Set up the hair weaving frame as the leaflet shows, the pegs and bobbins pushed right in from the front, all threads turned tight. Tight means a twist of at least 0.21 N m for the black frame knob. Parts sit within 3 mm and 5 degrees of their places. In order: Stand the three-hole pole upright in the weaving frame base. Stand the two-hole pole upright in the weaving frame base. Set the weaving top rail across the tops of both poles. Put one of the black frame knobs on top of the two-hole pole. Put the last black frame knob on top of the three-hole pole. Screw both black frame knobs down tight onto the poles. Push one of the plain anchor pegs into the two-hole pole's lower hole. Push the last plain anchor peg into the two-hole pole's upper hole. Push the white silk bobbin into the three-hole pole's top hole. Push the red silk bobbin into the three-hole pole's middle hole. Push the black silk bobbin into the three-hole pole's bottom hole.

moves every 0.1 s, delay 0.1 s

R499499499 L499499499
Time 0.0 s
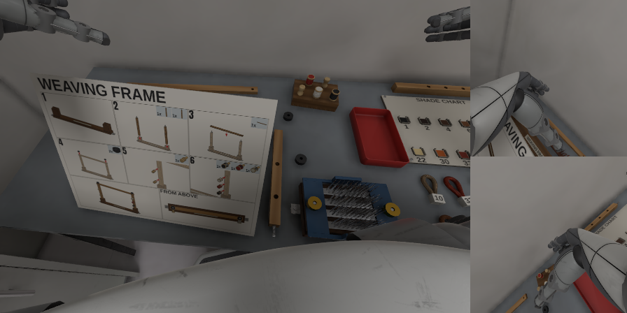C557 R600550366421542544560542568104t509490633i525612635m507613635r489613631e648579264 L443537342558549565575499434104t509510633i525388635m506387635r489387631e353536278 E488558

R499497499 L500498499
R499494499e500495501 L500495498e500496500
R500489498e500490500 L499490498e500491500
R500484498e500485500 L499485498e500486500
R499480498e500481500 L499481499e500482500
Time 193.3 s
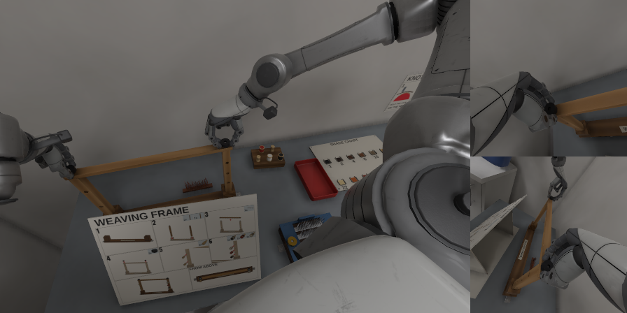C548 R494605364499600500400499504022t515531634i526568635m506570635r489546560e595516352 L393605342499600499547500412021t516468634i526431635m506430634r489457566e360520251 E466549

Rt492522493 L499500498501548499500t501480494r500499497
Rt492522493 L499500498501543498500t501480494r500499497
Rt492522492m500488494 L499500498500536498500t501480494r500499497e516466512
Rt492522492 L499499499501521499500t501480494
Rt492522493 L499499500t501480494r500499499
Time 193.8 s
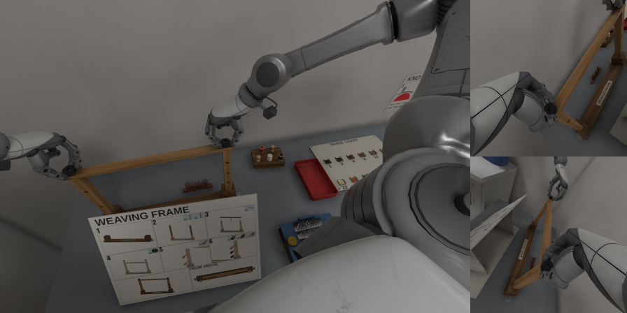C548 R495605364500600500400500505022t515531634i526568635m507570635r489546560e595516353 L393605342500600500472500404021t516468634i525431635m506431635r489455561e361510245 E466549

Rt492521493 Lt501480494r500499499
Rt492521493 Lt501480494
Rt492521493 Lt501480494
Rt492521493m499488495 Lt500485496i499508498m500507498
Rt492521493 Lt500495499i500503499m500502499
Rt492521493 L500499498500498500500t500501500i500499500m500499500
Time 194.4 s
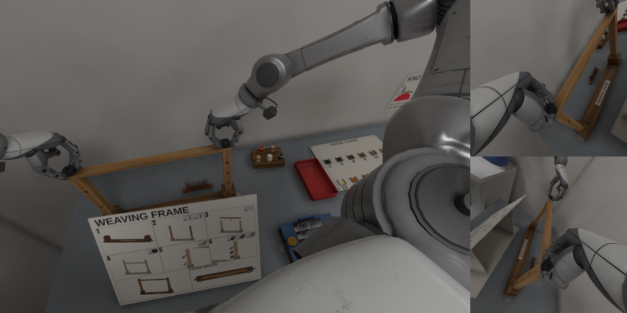C548 R495605364500600500400500505022t515531633i526568635m507570635r489546560e595516352 L392605342500600500470500405022t515469634i526431635m506430635r489454560e362508245 E466549

Rt492521493 L500499498499489500500
Rt492521493 L500500498499478500500i500499500m500499500
Rt492521493 L499500498500465500500t500500499i500499500e489528496
Rt492521493 L499499499501456501500t500502500i500497500m500497500
Rt492521493 L500499499501452501500t499504500i499496500m500496500e503514521
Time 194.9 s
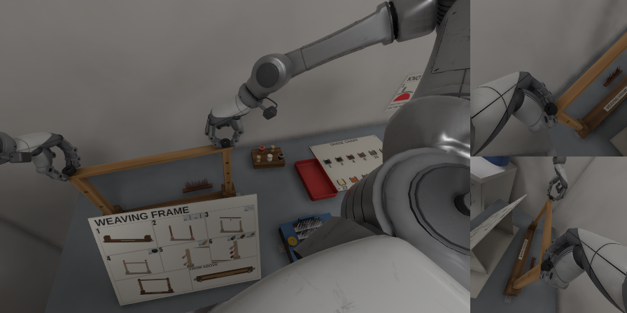C548 R495605364500600500400500505022t515531633i526568635m507570635r489546560e595516353 L392605341500600499501499400026t515470634i526428635m506428635r489454560e358517243 E466549

Rt492521493 L501499499501451501500m500497500
Rt492521493 L501499499500451501500m500498500r500502505e516499538
Rt492521493 L500500499500451501500i500499500
Rt492521493 L500500499500451501500t500501500m501499500r500501506e524499544
Rt492521493i500497499 L500500499499452501500r500501506
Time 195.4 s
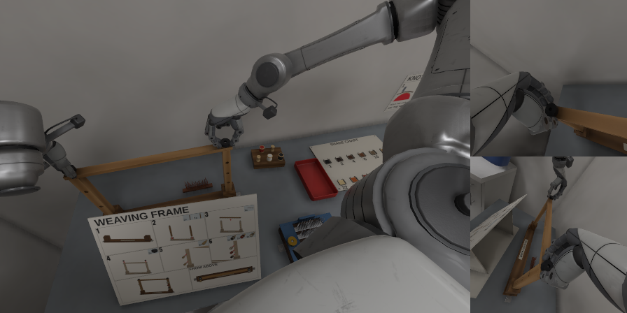C548 R494605364500600500400500505022t515531633i526568635m507570635r489546560e595516352 L392605342501600501586500448034t515474634i525424635m506424635r489456565e363520258 E466549

Rt492521493 L500499499499452501500r500501506e527503541
Rt492521493 L501500498499452500500
Rt492521493i500498500 L501499498499457500500
Rt492521493 L500499498498465500500e519505524
Rt492521493 L500500498499480500500
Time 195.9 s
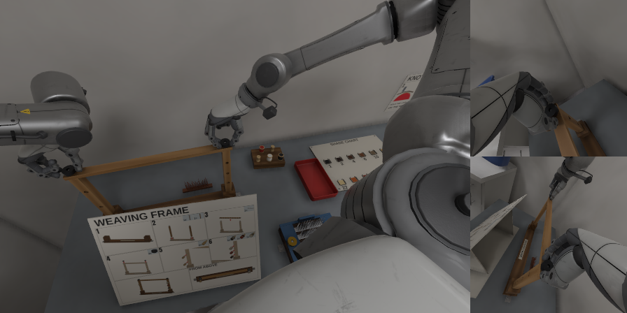C548 R494605364500600500400500505022t515531633i527568635m507570635r489546560e595516352 L392604342500600501595500530035t514475634i525424635m507424635r489457571e375522275 E466549

Rt492521493 L501500498499493500500
Rt492521493
Rt492521493
Rt492521493 Lt500499500i501501500m500501500
Rt492521493 L500500499t501496500i501505500m500504500
Rt492521493 L500501499500502500500m500504500
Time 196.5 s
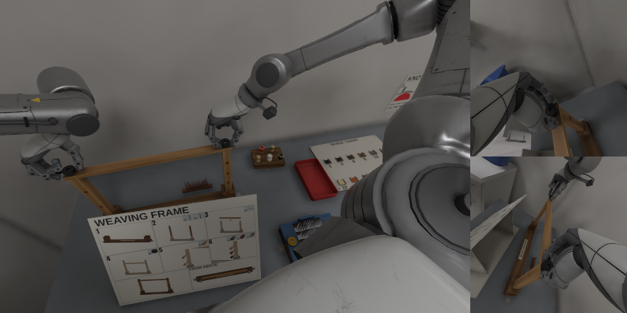C548 R494605364500600500400500505022t515531633i527568635m507570635r489546560e595516352 L392605341500600500591500541035t514475634i525424635m507424635r489457571e378522279 E466549

Rt492521493 L499500498500511500500i500505500m500504500
Rt492521493 L499499498501522500500t500497500i500504500m500504500
Rt492521493 L499499498501535500500t500502500i499500500m500501500
Rt492521493 L499500498500544500500t500493499i499503499m500502499r500500499e481494474
Rt492521493 L499500498500548499500t501484496i499507498m500506498r500500497
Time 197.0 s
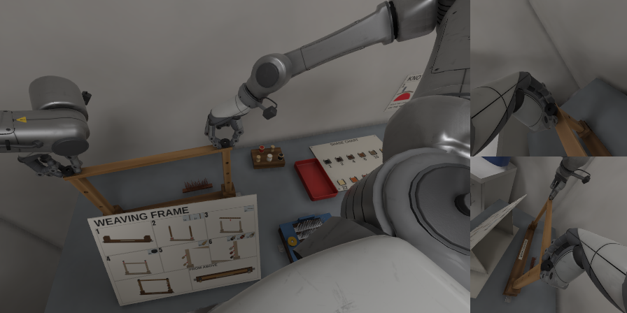C548 R494605364500600500400500505022t515531633i527568635m507570635r489546560e595516352 L392605342499600500600501502026t515472634i526430635m507429635r489457571e374521274 E466549

Rt492521493 L500500498500549499500t502478494i499511497m499509497
Rt492521493 L500500498501549499500t501480494r500500497e477501462
Rt492521493i499497499 L499499498501549499500t502479493i498513496m500510496r500500497
Rt492521493 L499499498501550499500t501479493r500500497
Rt492521493 L500499498501550499500t501480494r500499497e485500464
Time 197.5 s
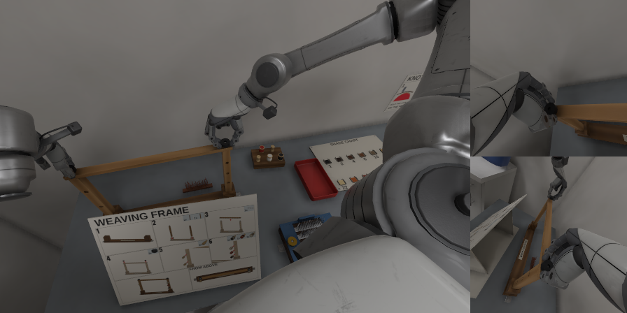C548 R494605364500600500400500505022t515531633i527568635m507570635r489546560e595516352 L392605342499600499563500422022t515469634i526431635m507431634r489457566e362520255 E466549

Rt492521493 L500499498500549499500t501480494r500499497
Rt492521493 L500500498500548499500t501479494r500499497
Rt492521493 L499500498501543498500t501479494r500499497e506478496
Rt492521493 L499499498501536498500t501479494m499509497
Rt492521493 L499499499501520499500t501479493r500499498
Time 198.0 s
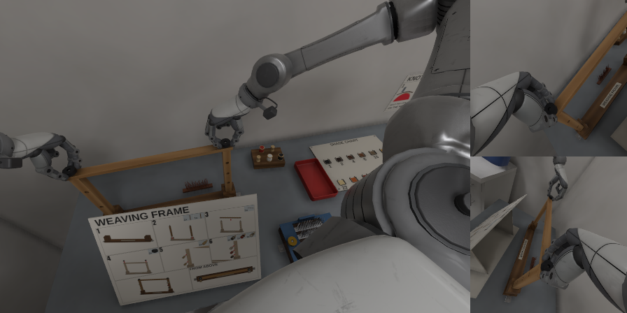C548 R495605364500600500400500505022t515531633i526567635m507570635r489546560e595516353 L393605342499600499488499401022t515469634i526431635m507431634r489455562e359515243 E466549

Rt492521493 L499499500500506500500t501479494r500498499
Rt492521493 Lt501479493
Rt492521493 L499499498500500500500t501479493
Rt492521493 Lt501479493
Rt492521493 Lt501484495i499509497m500507497
Rt492521493 Lt500495499i500503499m500502499
Rt492521493 L500498498500498500500t500501500i499500500m500499500
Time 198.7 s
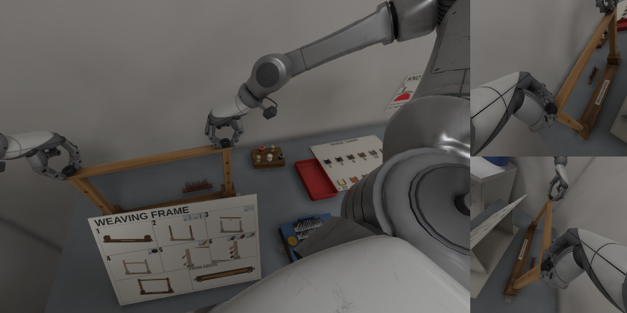C548 R495605364500600500400500505022t515531633i526568635m507570635r489546560e595516352 L392605342500600500470500405021t515469634i526431635m506431635r489453560e363508246 E466549

Rt492521493 L500499498500490500500i499500500
Rt492521493 L500499498500480500500t500501500i500499500
Rt492521493 L500499498500469500500m500499500
Rt492521493 L500499499501461500500t500502500i500497500m500498500
Rt492521493 L500499499501457500500t499504500i500495500m500495500r500502503e501516516
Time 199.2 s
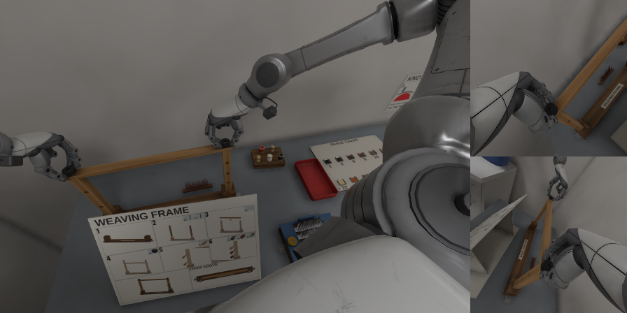C548 R495605364500600500400500505022t515531633i526568635m507570635r489546560e595516352 L392605341500600499491499400026t515471634i526429635m506429635r489453560e358516243 E466549

Rt492521493 L500500499501457500500r500503507
Rt492521493 L501500499500457501500r500503507e512503533
Rt492521493 L501500499499457501500r500501506
Rt492521493 L500499499500462501500m501499500r500500504e518496535
Rt492521493 L500500498500469501500r500500503
